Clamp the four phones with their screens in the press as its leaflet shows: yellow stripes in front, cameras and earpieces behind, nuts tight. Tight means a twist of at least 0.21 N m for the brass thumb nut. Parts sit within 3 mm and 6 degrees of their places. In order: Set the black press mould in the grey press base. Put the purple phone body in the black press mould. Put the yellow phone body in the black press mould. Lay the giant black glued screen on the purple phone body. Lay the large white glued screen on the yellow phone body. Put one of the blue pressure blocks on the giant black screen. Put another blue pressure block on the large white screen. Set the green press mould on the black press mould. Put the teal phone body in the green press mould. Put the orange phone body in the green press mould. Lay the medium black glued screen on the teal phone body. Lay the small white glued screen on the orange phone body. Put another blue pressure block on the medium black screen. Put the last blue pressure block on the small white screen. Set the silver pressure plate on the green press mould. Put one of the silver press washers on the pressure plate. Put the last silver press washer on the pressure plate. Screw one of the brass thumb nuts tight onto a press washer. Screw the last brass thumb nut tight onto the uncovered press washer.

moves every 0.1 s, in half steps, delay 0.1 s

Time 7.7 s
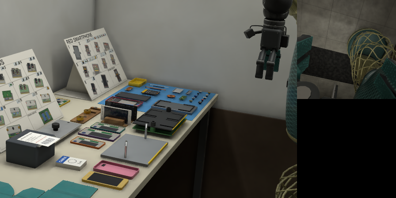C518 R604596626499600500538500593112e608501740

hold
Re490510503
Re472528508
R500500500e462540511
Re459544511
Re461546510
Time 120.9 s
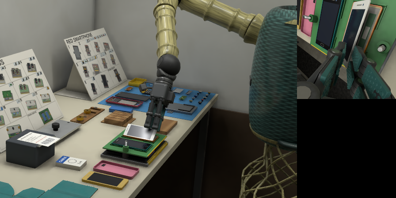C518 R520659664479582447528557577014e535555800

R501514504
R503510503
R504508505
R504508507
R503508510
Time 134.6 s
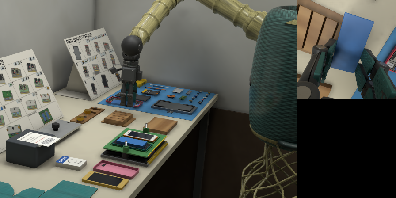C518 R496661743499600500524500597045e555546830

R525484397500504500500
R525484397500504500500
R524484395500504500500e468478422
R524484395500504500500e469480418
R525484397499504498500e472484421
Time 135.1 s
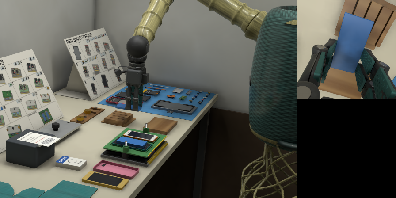C518 R502657714499600502527499596045e546539810

R525484397497504500500
R523486398498504501500
R524486395500504500500
R524484395500504500500
R525486397499504498500
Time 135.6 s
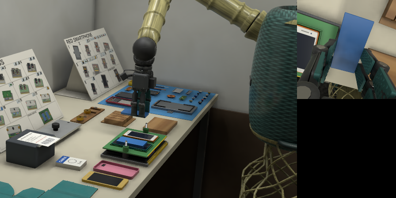C518 R508652685499600501531499595045e539535787

R523496404497504500500e487498417
R520508412498504501500
R515522432
R510534457500502500500
R504524483
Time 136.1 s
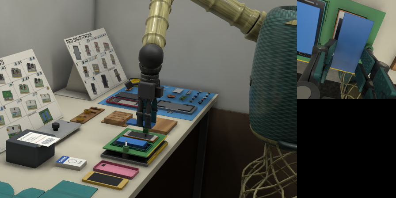C518 R514655662499600502534499594045e534536764

hold
hold
hold
R500512500
R500524500
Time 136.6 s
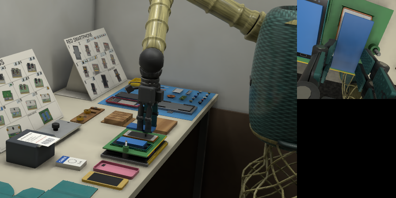C518 R514657661499600501535499594045e533538761

R500524500498500501500
R500516500
R503512500
R502510499500500500510
R500506500500500500508
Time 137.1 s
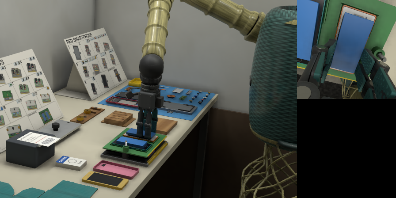C518 R514663661499600500535500594045e532541760

R500502500
hold
hold
hold
R497478500
R493460501500500500492
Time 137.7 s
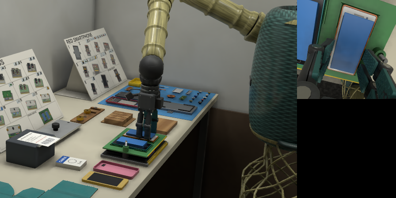C518 R514663661499600501535500594053e532541760

R474468506e506488510
R451486510
R425496514
R408500518
R402500521
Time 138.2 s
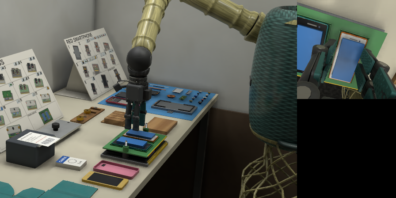C518 R501657663499600501535500594045e532541764

R402500518e487532503
R399500518e487532498
R401502519e488534495
R401500519e488534492
R401500519e487538488
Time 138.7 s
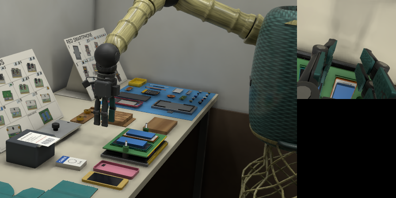C518 R473657669500600501535499594045e528551765

R401500516e486540480
R401502516e486542475
R399500518e488542471
R406502517e490542467
R427502513
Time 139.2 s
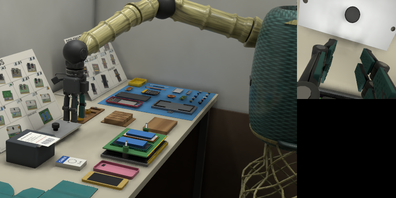C518 R448657674500600500535499594045e524563759

R450500509
R471498503
R489498502
R497500500
hold
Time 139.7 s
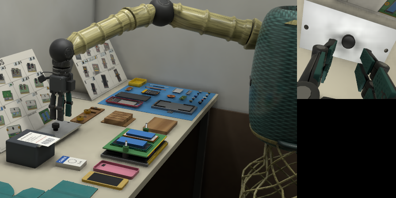C518 R436657677500600501535500594045e523570754

hold
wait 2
R490518503500500500491
R481534506
R478542505
R481536506
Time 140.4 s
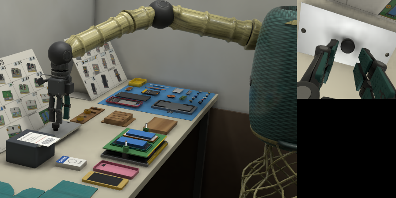C518 R434661677500600501535500594036e522573753

R490528503
R496518501
R500510500
hold
hold
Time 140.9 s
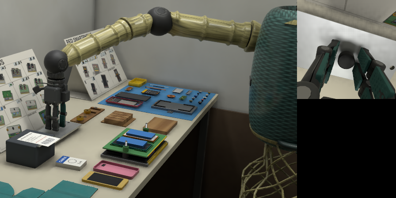C518 R431668678500600501535499594036e521579750

R500498500500500500464
hold
hold
hold
hold
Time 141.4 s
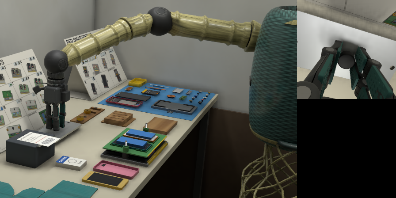C518 R431668678499600501535500594026e522579750

hold
R509478498
R520456493
R547450484
R577458473e512436532
R595468469e513434531
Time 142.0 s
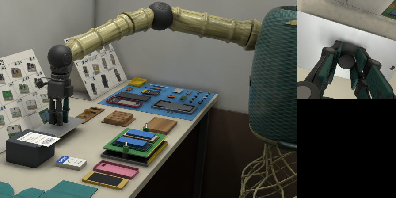C518 R436661676499600501535500594026e522572754

R602472468e514438525
R605476466e514444517
R603476467e516446513
R605474466e516450507
R603474464e517452501
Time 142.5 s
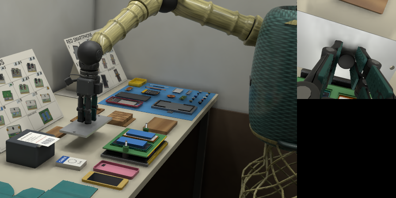C518 R463655667499600501535500594026e527555760

R603476464e516454497
R605476466e516456494
R605480466e516460489
R602490465e514466483
R583500471e510476481
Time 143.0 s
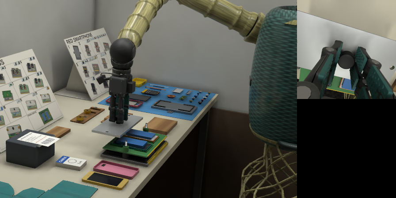C518 R492649658499600501535500594026e531542759

R558508479e506488482
R531506490e501498489
Re500500497
hold
hold
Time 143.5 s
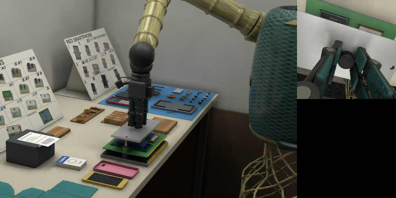C518 R505651653499600501535500594026e533539756

R502500499
R502506499
R500508500
R500506500
R500502500
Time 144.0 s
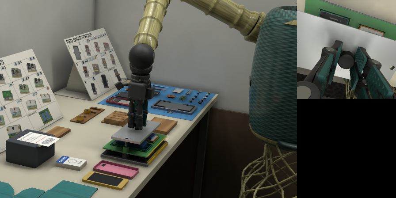C518 R505652653499600500535500594026e532540756

hold
hold
R500504500
R500512500
R502516499
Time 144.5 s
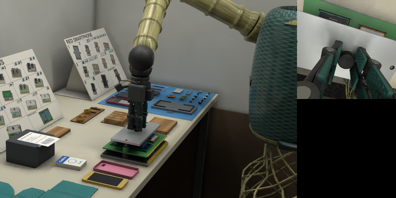C518 R505654653499600500535500594026e532541755

R502512499
R503506500
hold
R500496500
hold
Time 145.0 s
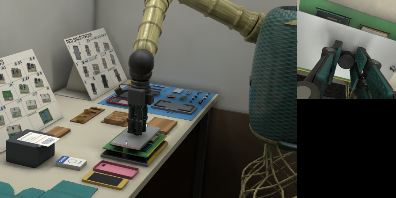C518 R506657653499600501535500594026e531542755

hold
hold
R500500500
R500502500
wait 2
R503502500500500500510
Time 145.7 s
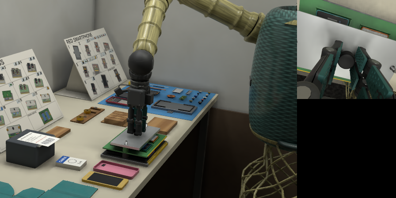C518 R505657653499600500535500594026e531543755

hold
hold
hold
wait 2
R500472500
R498448501500500500488
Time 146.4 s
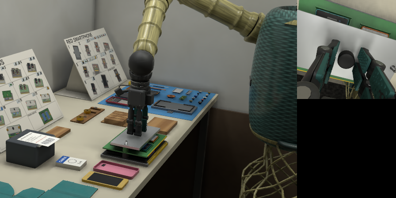C518 R506658653499600500535500594036e531543755

R497444505e512472514
R490456513500500497500e508482519
R475480535498500491500e497508542
R459504559495500485500e489532564
R447516577494500484500
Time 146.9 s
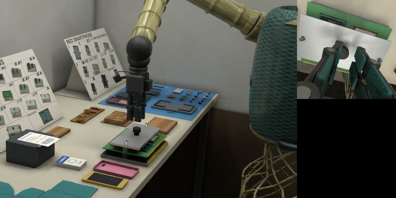C518 R503646656502600500535499594024e533539761

R444516582494500484500
R444516582494500484500
R442518583494500484500
R441520585493500482500
R442518583494500484500
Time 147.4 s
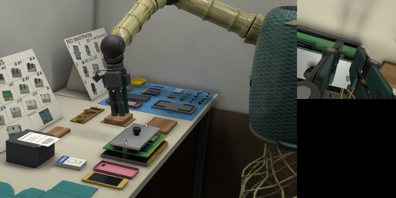C518 R488651679518598494535500594024e530553782

R442518583496500483500e498544541
R441518582496500483500e497546534
R441518582494500484500e498548531
R442518583494500484500e497548524
R444518585494500484500e496546517
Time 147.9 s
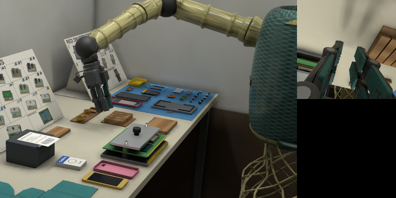C518 R471656703534593488535500594024e529567794

R444518582494500484500
R447520574495500485500
R455522565497498487500
R473528539499498493500
R486532517500500497500
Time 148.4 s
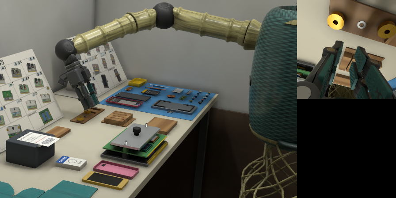C518 R457661725548586482534500594024e528580796

R495522504
R498508501
R500502500
hold
hold
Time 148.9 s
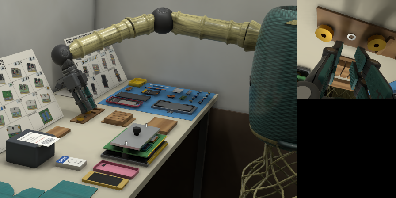C518 R455666728549585482534500594024e527585795

hold
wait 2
R502510499500500500495
R502520499
R502516499
hold
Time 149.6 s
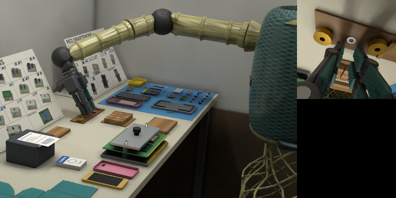C518 R455669727549585482534500594019e527586795

hold
hold
hold
hold
R500504500
R500508500
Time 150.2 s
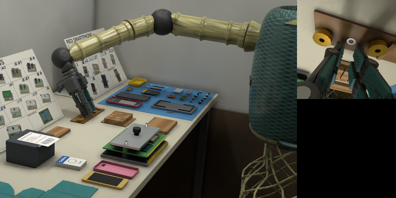C518 R455669727549585482534500594019e527586795

R500512500
R500510500
R502508499
R500500500
hold
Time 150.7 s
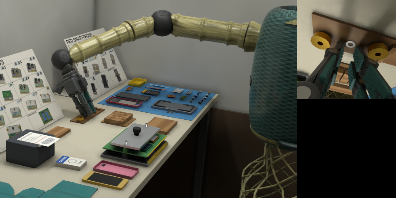C518 R455671727549585483534500594019e526587794

hold
hold
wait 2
R502500499500500500494
hold
hold
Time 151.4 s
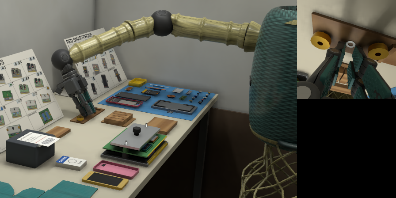C518 R455671727549585483534499594016e526587794

R500502500500500500497
hold
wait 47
R500498500
R500494500500500500509
hold
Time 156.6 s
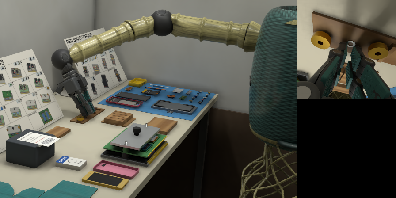C518 R455671727549585483534500594010e526587795

hold
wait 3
R502500499
R502504499
R500506500
R500506500
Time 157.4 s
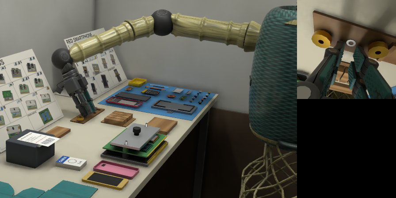C518 R455670727549585482534500594019e527587795

hold
hold
R502502499500500500495
hold
hold
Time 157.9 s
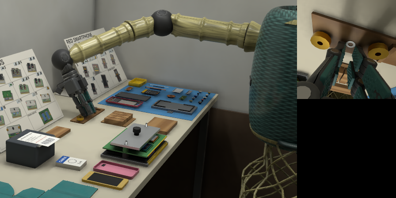C518 R455671727549585483534499594015e527587795

hold
hold
hold
R500498500
R500494500
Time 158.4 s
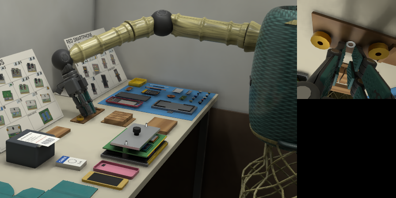C518 R455671727549585483534500594014e527587795

R500492500
R500492500
R500494500
hold
hold
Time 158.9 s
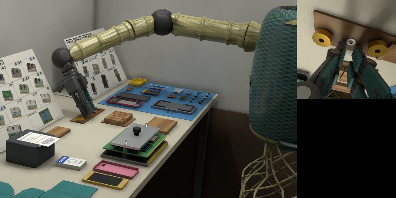C518 R455669727549585483534500594014e527586795

R490500503500500500496
R480502507
R483506504
R494506500
R502504499500500500500
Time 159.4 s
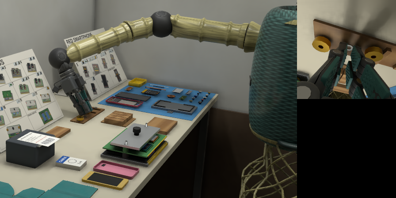C518 R452670728549585482534500594010e526588793

R503504500
R502504499
R503502497
R507500496
R512500495
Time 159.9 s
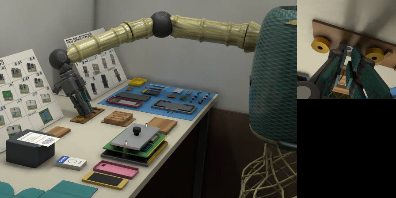C518 R453671728549585482534500594010e526588793

R512500495
R515500495
R515500495
R513500497
R510500497
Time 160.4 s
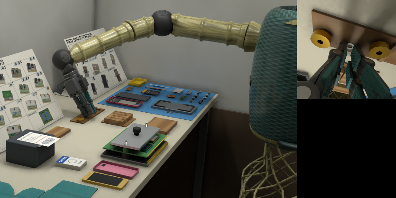C518 R456671727549585482534500594010e527587795

R507502496
hold
hold
hold
R506500498
R510500497
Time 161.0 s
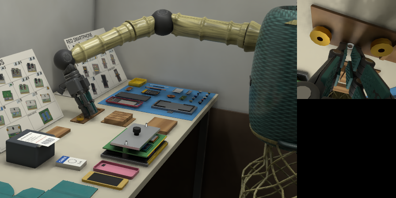C518 R457671727549585482534500594010e527587796

R510500497
R507502496
R506502498
R506502498
hold
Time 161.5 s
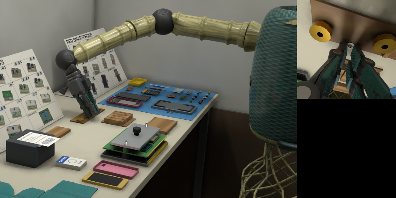C518 R459671726549585482534500594010e528586798

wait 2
R500498500
R499496498
R497496500
R500494500500500500510
R503496500
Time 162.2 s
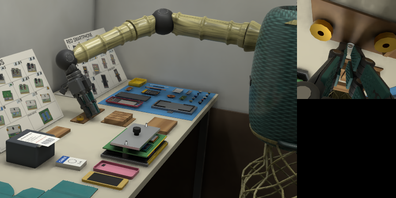C518 R459670726549585482534500594010e528586798

R503498500
hold
hold
R502498499
hold
hold
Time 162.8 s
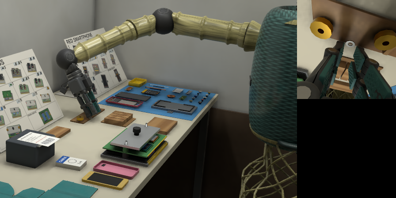C518 R460670726549585482534500594020e528585798

R500500500
hold
R503500500
R509502498
R510504497
R510504497
R507506496
R503508497
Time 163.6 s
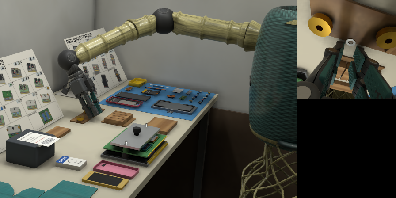C518 R462671725549585482534500594020e528585800

hold
hold
R500500500
hold
hold
R497500500
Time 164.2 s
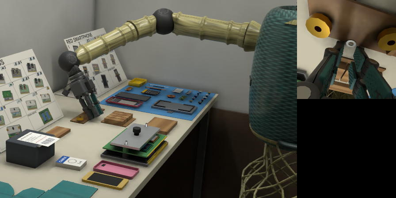C518 R462672725549585482534500594020e528586800

R496498501
R496498501
R500500500
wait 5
R500500500500500500492
hold
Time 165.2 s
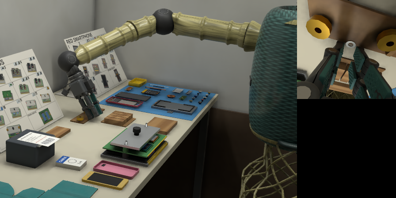C518 R462672725549585482534500594020e528586799

hold
hold
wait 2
R502494499
R502490499
R502488499
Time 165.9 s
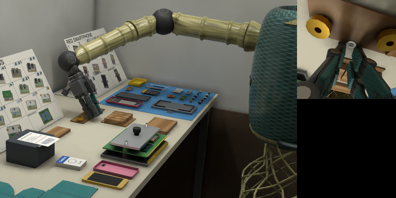C518 R462672725549585482534500594014e528586799

R502490499
hold
hold
hold
R502474493
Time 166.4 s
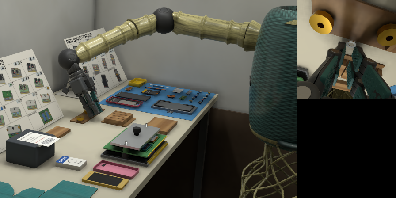C518 R462670725549585482534500594014e528585800

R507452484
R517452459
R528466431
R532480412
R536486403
